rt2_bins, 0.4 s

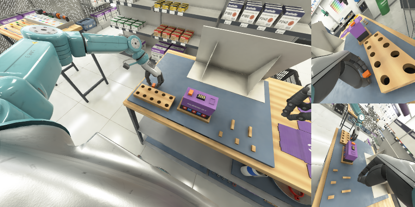R 444 -227 209, 0 0 -100, 58 82 0, 0, tips 15 42 124, 17 53 126, 7 44 68. L 527 254 28, -1 0 -100, -19 98 1, 28, tips 15 -25 124, 24 -68 125, 6 -68 125. Base. Camera 137 34 477, 50 27 -82, 47 -88 0

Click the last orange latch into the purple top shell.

0 128 128 128 128 128 128 255 128 128 128 128 130 128 128 128 128 128 128 128 128 128 128 210 128 123 129 128 131 128 128 132 128 128 128 128
